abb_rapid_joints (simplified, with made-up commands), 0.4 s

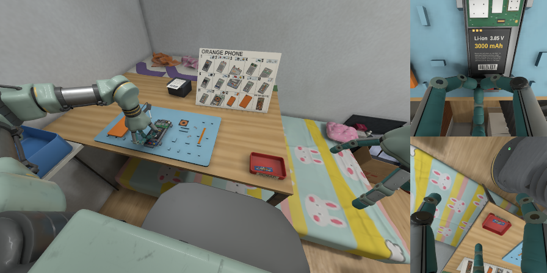R joints 113 67 -86 130 -113 130 109, 334 -307 198, 0 0 -100, 0 100 0, 142, tips 0 -82 147, 71 41 147, -71 41 147. L joints 102 69 -110 113 -118 96 -46, 419 381 30, -1 0 -100, 50 -87 0, 8, tips 0 12 132, 10 -6 133, -10 -6 133. Torso joints 247. Base. Camera 100 21 500, 64 17 -75, 26 -97 0
T_ROB_R: MoveAbsJ [112.7,67.0,-85.6,129.8,-113.4,129.7,109.3], v10, fine, tool0;
T_ROB_R: g_MoveTo 142.1;
T_ROB_R: Set_thumb [0.0,-81.8,146.7];
T_ROB_R: Set_index [70.7,40.8,146.7];
T_ROB_R: Set_middle [-70.7,40.8,146.7];
T_ROB_L: MoveAbsJ [102.3,68.8,-110.3,113.0,-118.3,96.1,-45.9], v10, fine, tool0;
T_ROB_L: g_MoveTo 8.0;
T_ROB_L: Set_thumb [0.0,12.1,132.5];
T_ROB_L: Set_index [10.3,-6.1,132.6];
T_ROB_L: Set_middle [-10.4,-5.9,132.5];
Set_torso [246.9];
Set_base [0.0,0.0,0.0];

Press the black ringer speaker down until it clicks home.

T_ROB_L: MoveAbsJ [101.5,68.8,-110.4,113.1,-118.5,95.3,-45.4], v10, fine, tool0;
T_ROB_L: g_MoveTo 8.3;
T_ROB_L: Set_thumb [0.0,12.7,133.0];
T_ROB_L: Set_index [10.3,-6.2,132.8];
T_ROB_L: Set_middle [-10.7,-5.8,132.5];
